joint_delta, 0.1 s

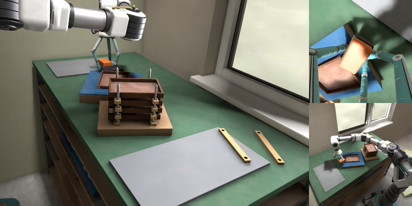R joints 71 68 -62 78 -99 103 -108, 511 -471 859, -16 0 -99, 43 -90 -7, 36, tips 0 -40 199, 5 16 194, -4 16 194. Torso joints 296. Base. Camera -738 -484 1290, 88 -17 -44, -15 -99 8

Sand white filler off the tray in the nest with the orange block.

R505495501458492499463485t500537490i489479492m510479493 B500500500
